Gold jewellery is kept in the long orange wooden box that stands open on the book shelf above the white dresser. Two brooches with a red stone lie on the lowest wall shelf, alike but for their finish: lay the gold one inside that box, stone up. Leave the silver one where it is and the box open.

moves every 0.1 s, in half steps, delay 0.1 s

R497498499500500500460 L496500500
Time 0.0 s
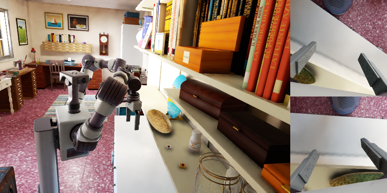C517 R487620499500600501454500589104e468556440 L470616583500600500454500589104e406550590

R504500491501500497460
R513500479502502495460e483500482
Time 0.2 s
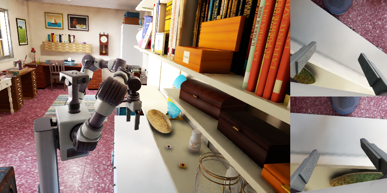C517 R488620499500600501454500589098e468556440 L470616583500600500454500589104e406550590

R528502456503504489460e463498463 L497498499
R545502433506506485467e450500448
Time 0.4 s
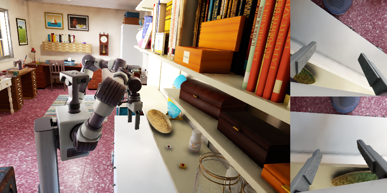C517 R490620496502600501455500589081e467556438 L470616583500600500454500589104e406550590

R556504420508506482500e444506442
R561504413507508480500e452516440
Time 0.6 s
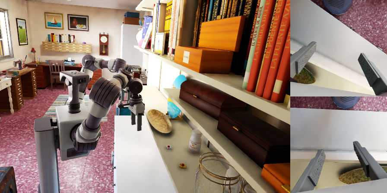C517 R495621489508600503457500590063e461556433 L470616583500600500454500589104e406550590

R563504412506508478500e460520442
R564504414506508478500e470526446
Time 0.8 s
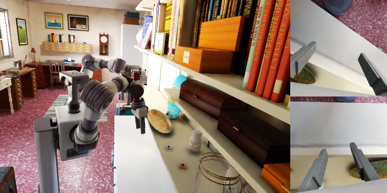C517 R501622480515599506459501591053e456558426 L470616583500600500454500589104e406550590

R565504415506508478500e469526449
R565504415506508478500e472530451
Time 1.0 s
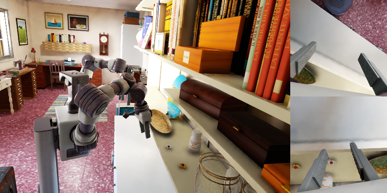C517 R508622471522597508462501592053e452560420 L470616583500600500454500589104e406550590

R564502414506508478500e480532452
R563502412505508476500e479532454
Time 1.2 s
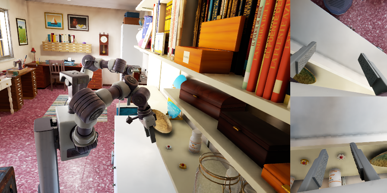C517 R515623462529595510464501593053e449564415 L470616583500600500454500589104e406550590

R564502414505508476500e484536456
R565506415505508476500e494546453
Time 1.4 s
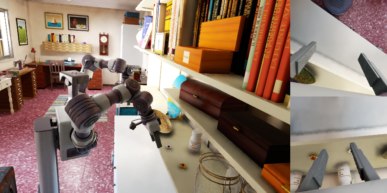C517 R522623453536592511467502594053e447567410 L470616583500600500454500589104e406550590

R569510420509510474500e500556452
R574516424509512472500e495552455
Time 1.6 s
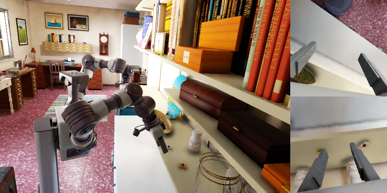C517 R529624444544589513469501595053e446572405 L470616583500600500454500589104e406550590

R567520439508512473500e498552460
R559524458508510473500e506558462
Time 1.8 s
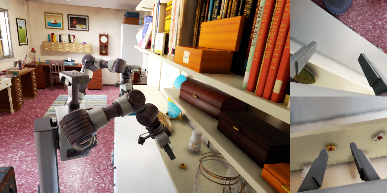C517 R537627436552584514473500596053e446578400 L470616583500600500454500589104e406550590

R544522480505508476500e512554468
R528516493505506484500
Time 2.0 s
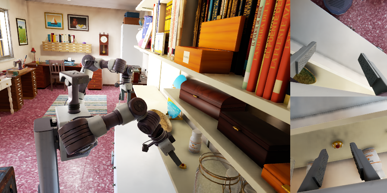C517 R542630433560579515476500597053e446583396 L470616583500600500454500589104e406550590

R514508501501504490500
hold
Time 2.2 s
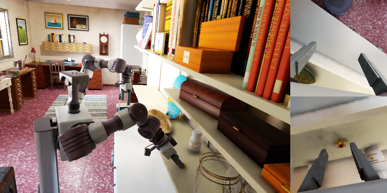C517 R545631432564576515478500598053e447588393 L470616583500600500454500589104e406550590

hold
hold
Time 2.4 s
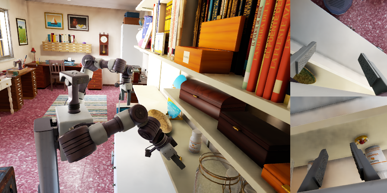C517 R546632432565575514478500598053e447589393 L470616583500600500454500589104e406550590

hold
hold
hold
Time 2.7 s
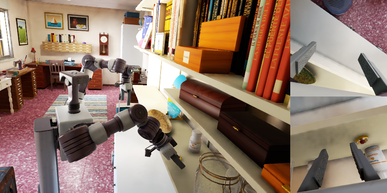C517 R546631432565575514479500598053e447589393 L470616583500600500454500589104e406550590

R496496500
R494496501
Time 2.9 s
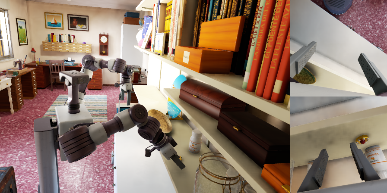C517 R546632432565575514479500598053e447589393 L470616583500600500454500589104e406550590

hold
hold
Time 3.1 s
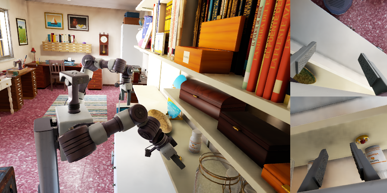C517 R545631432565575514479500598053e447589393 L470616583500600500454500589104e406550590

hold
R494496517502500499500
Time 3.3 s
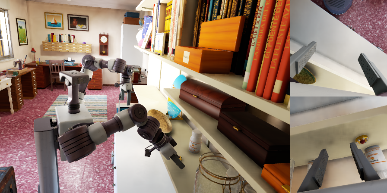C517 R545631432565575514479500598053e447589393 L470616583500600500454500589104e406550590

R491496537
R487496558
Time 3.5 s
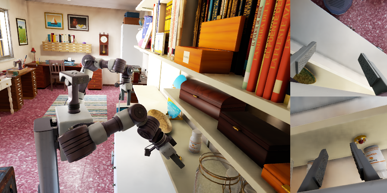C517 R545631434565575514479500598053e447589393 L470616582500600500454500589104e406550590

R487496567
R488496560
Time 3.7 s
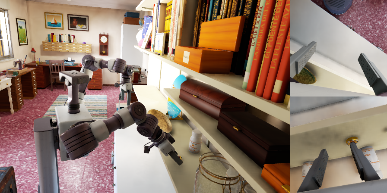C517 R544631440565575514479500598053e448587394 L470616582500600500454500589104e406550590

R491498542
R494498522
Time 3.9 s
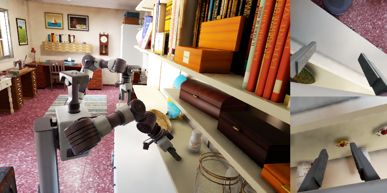C517 R543631446565575514479500598053e450584397 L470616583500600500454500589104e406550590

hold
hold
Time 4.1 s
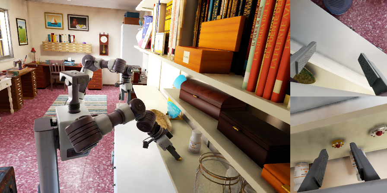C517 R543631448565575514479500598053e451583398 L470616583500600500454500589104e406550590

hold
hold
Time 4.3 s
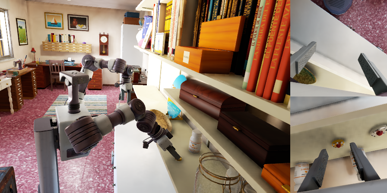C517 R543631447565575514479500598053e451583398 L470616582500600500454500589104e406550590

hold
hold
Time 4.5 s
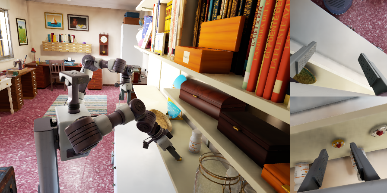C517 R543631448565575515479500598053e451583398 L470616583500600500454500589104e406550590

R495498503
hold
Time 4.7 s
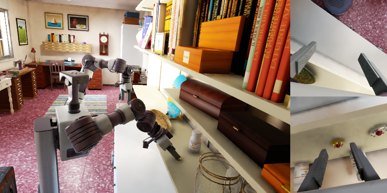C517 R543631448565575514479500598053e451583398 L470616583500600500454500589104e406550590

hold
hold
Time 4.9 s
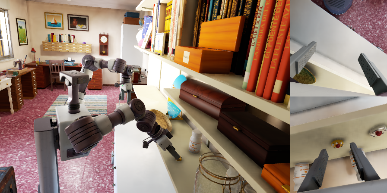C517 R543631448565575514479500598053e451583398 L470616583500600500454500589104e406550590

hold
R509504504500500500491
R522512506
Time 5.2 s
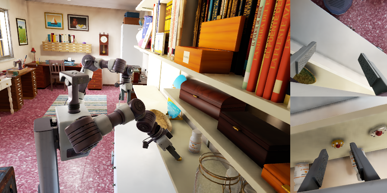C517 R543631448565575515479500598053e451583398 L470616583500600500454500589104e406550590

R524516505
R518514504
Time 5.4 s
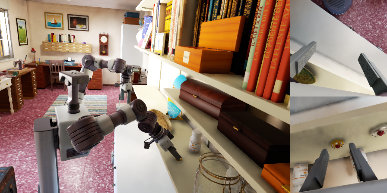C517 R545632448565575514479500598044e453583398 L470616583500600500454500589104e406550590

R512512505499500498500
R506510503
